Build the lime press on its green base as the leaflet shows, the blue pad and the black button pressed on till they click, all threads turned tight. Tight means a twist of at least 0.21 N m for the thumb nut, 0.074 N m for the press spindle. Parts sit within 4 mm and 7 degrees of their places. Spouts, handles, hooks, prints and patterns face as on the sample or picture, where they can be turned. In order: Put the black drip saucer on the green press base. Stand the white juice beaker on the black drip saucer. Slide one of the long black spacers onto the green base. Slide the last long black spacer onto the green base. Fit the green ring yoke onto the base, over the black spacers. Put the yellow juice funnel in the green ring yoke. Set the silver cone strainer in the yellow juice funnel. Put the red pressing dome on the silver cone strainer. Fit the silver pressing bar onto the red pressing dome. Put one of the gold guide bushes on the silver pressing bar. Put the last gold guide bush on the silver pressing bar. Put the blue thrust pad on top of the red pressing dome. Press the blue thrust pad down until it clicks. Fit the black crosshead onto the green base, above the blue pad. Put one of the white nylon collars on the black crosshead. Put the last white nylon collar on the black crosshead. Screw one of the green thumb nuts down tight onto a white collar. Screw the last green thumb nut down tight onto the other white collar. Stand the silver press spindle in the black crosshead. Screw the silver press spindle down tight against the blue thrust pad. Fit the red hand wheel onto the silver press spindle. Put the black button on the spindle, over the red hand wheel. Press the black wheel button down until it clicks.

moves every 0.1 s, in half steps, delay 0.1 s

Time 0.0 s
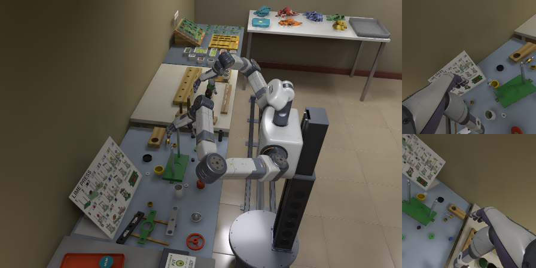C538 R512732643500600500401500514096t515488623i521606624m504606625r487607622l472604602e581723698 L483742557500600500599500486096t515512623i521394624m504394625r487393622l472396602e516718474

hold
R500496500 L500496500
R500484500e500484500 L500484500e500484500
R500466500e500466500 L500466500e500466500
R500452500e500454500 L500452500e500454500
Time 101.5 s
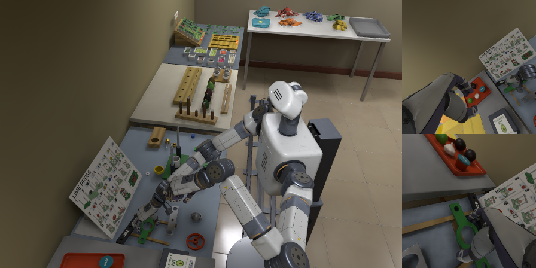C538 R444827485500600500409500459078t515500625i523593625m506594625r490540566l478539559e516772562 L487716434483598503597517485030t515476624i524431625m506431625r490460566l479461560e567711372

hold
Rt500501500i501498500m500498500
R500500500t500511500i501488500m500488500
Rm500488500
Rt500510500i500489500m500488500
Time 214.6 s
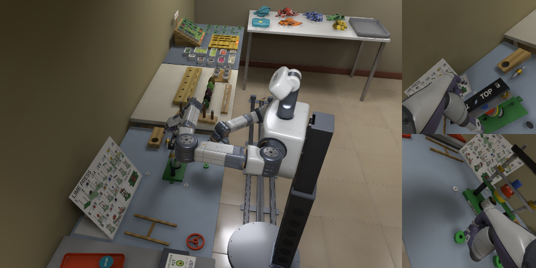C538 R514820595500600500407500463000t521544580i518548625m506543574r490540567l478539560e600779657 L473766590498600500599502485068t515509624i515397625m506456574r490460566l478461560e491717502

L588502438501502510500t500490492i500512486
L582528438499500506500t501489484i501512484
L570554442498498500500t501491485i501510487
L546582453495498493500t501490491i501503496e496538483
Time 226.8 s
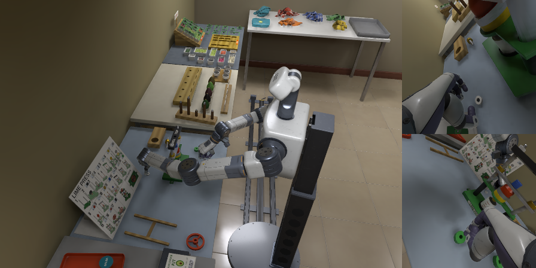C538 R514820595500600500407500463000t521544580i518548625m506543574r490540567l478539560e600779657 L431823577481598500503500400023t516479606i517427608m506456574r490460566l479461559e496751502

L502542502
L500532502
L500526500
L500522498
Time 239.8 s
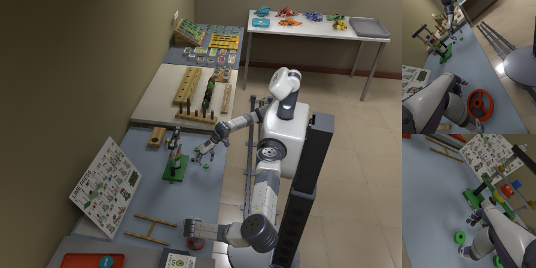C538 R514820595500600500407500463057t515511625i523583625m506583625r490540566l479539560e600779657 L502818468500600500504500400069t515511623i515396624m506456574r490460566l478461559e554724406

L500500500
R500506500t500505500i500495500m500495500
R500524500
R502538500t500505500m500495500
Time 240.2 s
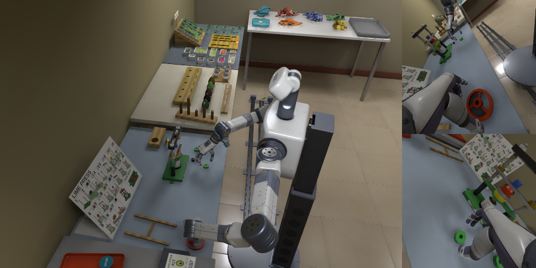C538 R514821595500600500407500463056t515511625i523582626m506582625r490540566l479539560e600779657 L502819468500600500503500400069t515511623i515396624m506456574r490460566l478461559e554724406

R502538500t500504500i500495500m500495500
R502530498t500504500i500495500m500495500
R500524500t500504500i500495500m500495500
R500518500t500504500i500495500m500495500
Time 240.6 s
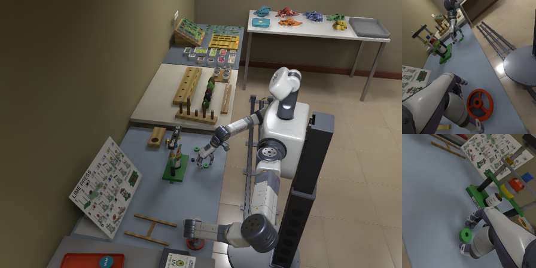C538 R515828595500600500407500463043t515517625i523575626m506575625r490540566l479539560e602781655 L502819468500600500503500400069t515511623i515396624m506456574r490460566l478461559e554724406

R502514502500500500500t500505500i500495500m500495500
Ri500494500m500495500
Rt500506500i500494500m500495500
Rt500506500i500494500m500495500
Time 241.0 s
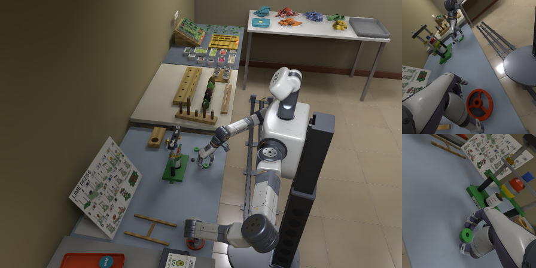C538 R514829595500600500407500463036t515518625i523570626m506568625r490540566l479539560e602781655 L502818468500600500503500400069t515511623i515396624m506456574r490460566l478461559e554724406

Rt500507499i500493499m500495500
Rt500508499i500493499m500495500
Ri500494500m500495500
Rm500495500
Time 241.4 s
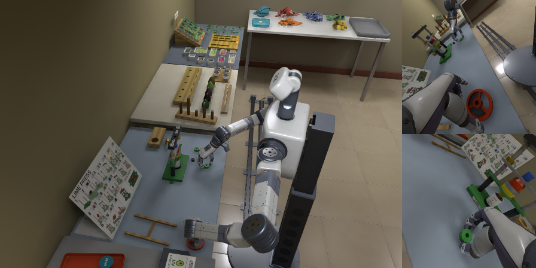C538 R515829595500600500407500463029t515519625i523563625m506562625r490540566l479539560e602781655 L502818468500600500503500400069t515511623i515396624m506456574r490460566l478461559e554724406

Rt500504500i500501500m500499500
Rt501511498i500499499m500498498r500500499l500500499
R502514502t501517497i499496498m500496497r500500497l500500497
Rt502521496i499492498m500493497l501500497
R500508502i499493498r500500497
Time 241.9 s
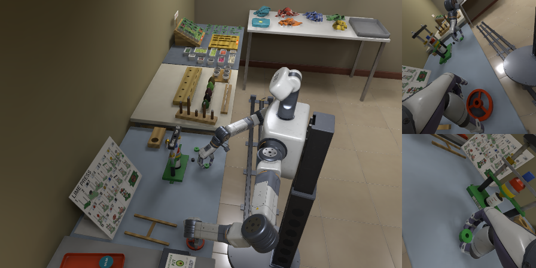C538 R515829595500600500407500463026t515520624i523561625m506561624r490540564l479539558e602781655 L502818468500600500503500400069t515511623i515396624m506456574r490460566l478461559e554724406

R500496502t502520496i499493498m500493498r500500497l501501497
R498472502i499492498m500492497
R498436500r500500497
R498410498i498491497m499491496r500501497l500500498
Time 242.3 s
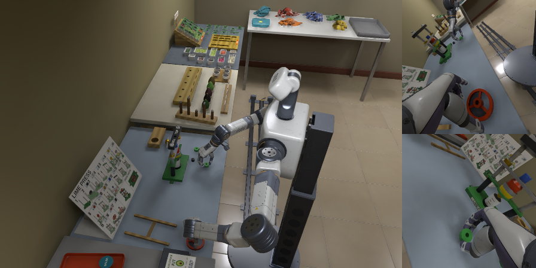C538 R514825595500600500407500463025t515522624i524562625m507561625r490540561l479540555e602781656 L502819468500600500503500400069t515511623i515396624m506456574r490460566l478461559e554724406

R496398498500496500500
R485396492500490500500r500501497l500500498
R468402482500482500500
R453416474500474500500
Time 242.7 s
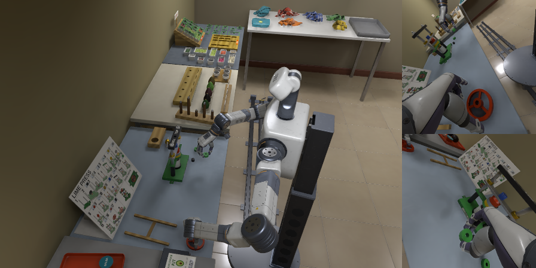C538 R513806594500600500408500460024t515522625i523561625m506561625r490541558l479540553e595776659 L502818468500600500503500400069t515511623i515396624m506456574r490460566l478461559e554724406

R441428469500466500500r500501499l500501499
R438438466500464500500
R437436468500464500500
R439430472500464500500t501519496r499501499l500501499
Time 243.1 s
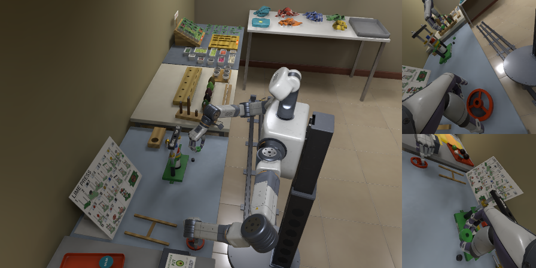C538 R500789587500600500421500438024t515522625i523562625m506561625r490542557l478541551e577770656 L502819468500600500503500400069t515511623i515396624m506456574r490460566l478461559e554724406

R441420474500464500500
R443416475500464498500
R439420474500464498500
R433434470500464500500
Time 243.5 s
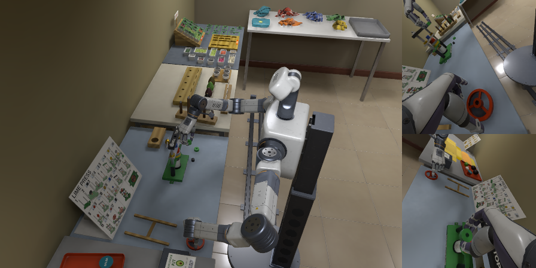C538 R488772582500600501441501420024t515522625i523562625m506561625r489542556l478542551e559761650 L502818468500600500503500400069t515511623i515396624m506456574r490460566l478461559e554724406

R424456464500464500500
R422476460500466500500
R430494463500472502500
R449504473500480502500
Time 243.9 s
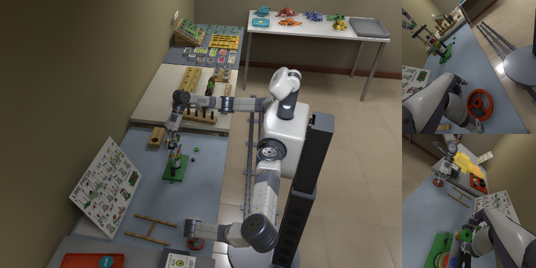C538 R472764574501600501463501407024t515522625i523562625m506561625r489542556l478542551e543750637 L502819468500600500503500400069t515511623i515396624m506456574r490460566l478461559e554724406

R475504487
hold
R500500502
hold
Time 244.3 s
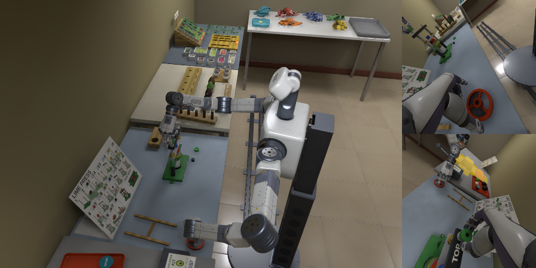C538 R468764572500600500469501405024t515522625i523562625m506561625r489542556l478542551e538747630 L502818468500600500503500400069t515511623i515396624m506456574r490460566l478461559e554724406

hold
hold
R500506498500500498500
R500510496500500496500
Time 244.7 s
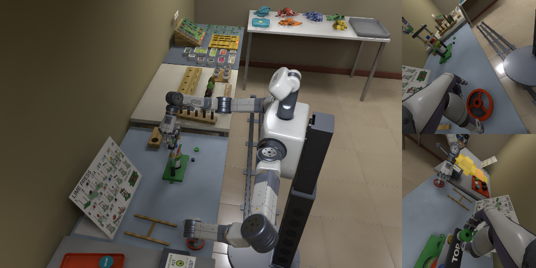C538 R467765572500600500468500405024t515522625i523562625m506561625r489542556l478542551e538747630 L502819468500600500503500400069t515511623i515396624m506456574r490460566l478461559e554724406

R500512496
R500514498
R500514500
hold
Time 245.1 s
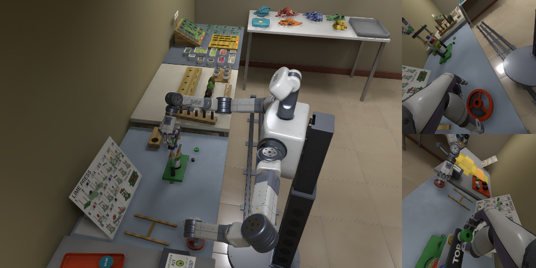C538 R468766571501600500468501405024t514521625i523561625m506560625r489542556l478542551e538747630 L502818468500600500503500400069t515511623i515396624m506456574r490460566l478461559e554724406

hold
R498514500500544498500
R498514502500588498500
R498512504500610500500m500494498r500501500
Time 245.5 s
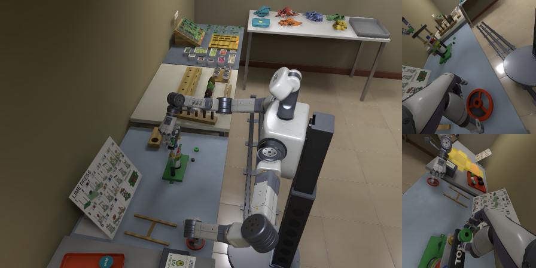C538 R467766571502600500450502413024t513521625i523561625m506559624r489542556l478542551e539748631 L502819468500600500503500400069t515511623i515396624m506456574r490460566l478461559e554724406

R500508504500612500500
R500510502500612500500
R500508502500606500500
R500502500500568500500t505520495i499491497
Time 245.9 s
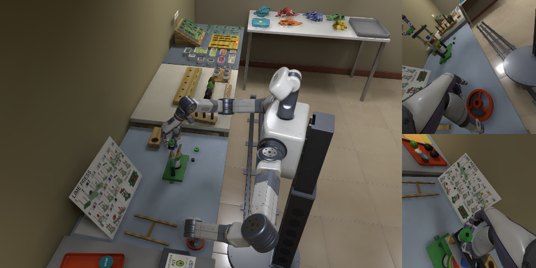C538 R467766572502600499406501466024t512521625i523561625m506559625r490543556l478542551e542751635 L502818468500600500503500400069t515511623i515396624m506456574r490460566l478461559e554724406

R498498498
hold
hold
hold
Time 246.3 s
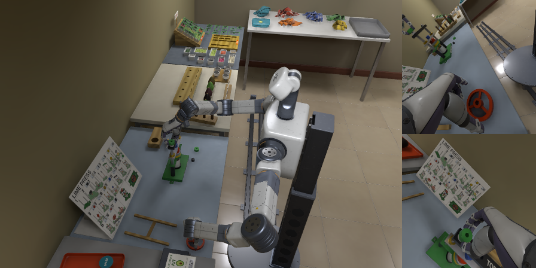C538 R467766573501600498400501495024t513521624i524561625m506560625r490543556l478542550e541751632 L502818468500600500503500400069t515511623i515396624m506456574r490460566l478461559e554724406

hold
R499498496500492500500t506520495
R499498496500482500500
R499496496500472502500
R499496496500466502500
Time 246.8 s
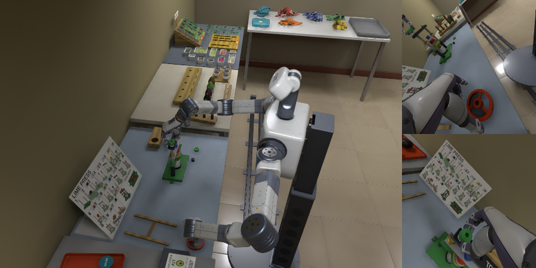C538 R467766573502600499401501489024t514521625i524561625m506559625r490543556l478542550e541751633 L502818468500600500503500400069t515511623i515396624m506456574r490460566l478461559e554724406

R499496496500464500500
R499494496500464500500
R500494496500464502500
R500494496500462502500
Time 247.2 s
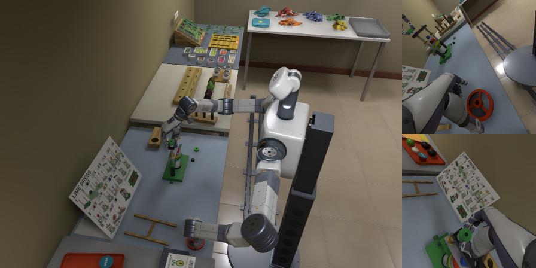C538 R467766573502600500405501468024t516521624i524562625m506559625r490543556l478542550e542751635 L502818468500600500503500400069t515511623i515396624m506456574r490460566l478461559e554724406

R500492496498462500500
R500492496498464500500
R500492498500464502500
R500490498500464502500t501519495i498489496e494484499
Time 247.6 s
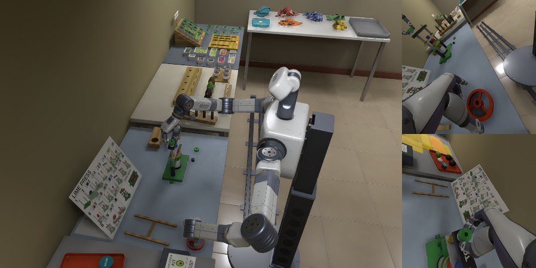C538 R467766572501600499419501441024t517521624i524562625m506559625r490543556l478542550e542751636 L502819468500600500503500400069t515511623i515396624m506456574r490460566l478461559e554724406

R500490498500464500500
R500490498500466500500
R502490500500466500500
R502490500500464500500t499519496m500496499
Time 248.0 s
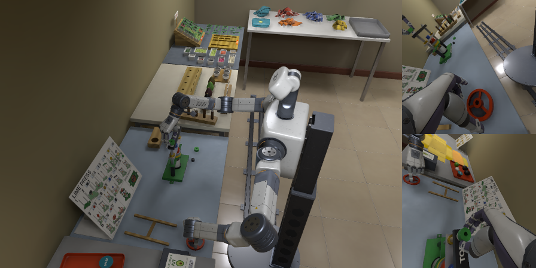C538 R467765572501600500437500422024t517522624i524563625m506558625r490543556l478542550e542749635 L502819468500600500503500400069t515511623i515396624m506456574r490460566l478461559e554724406

R502490500500464500500
R502490500500466502500
R500490500500472502500
R500490500500478500500
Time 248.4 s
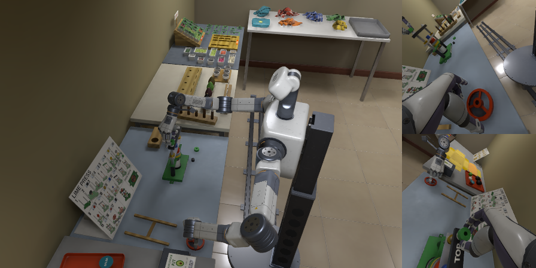C538 R467765572500600500459500409023t517523625i524564626m506559626r490543556l478542550e540747633 L502819468500600500503500400069t515511623i515396624m506456574r490460566l478461559e554724406

R500490500500488500500t499516496i497486496m500494497
hold
hold
hold
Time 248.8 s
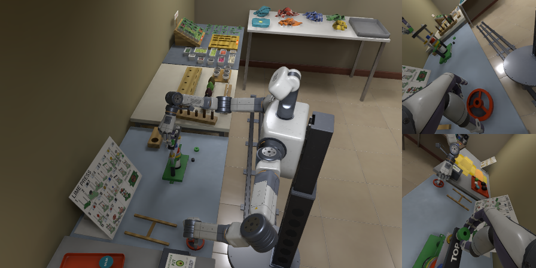C538 R467765572500600500469500405023t516523625i524564626m506559625r490543556l478542550e538746631 L502819468500600500503500400069t515511623i515396624m506456574r490460566l478461559e554724406

R498498502500500498500
R496502500502500498500
R496506500
R496510501
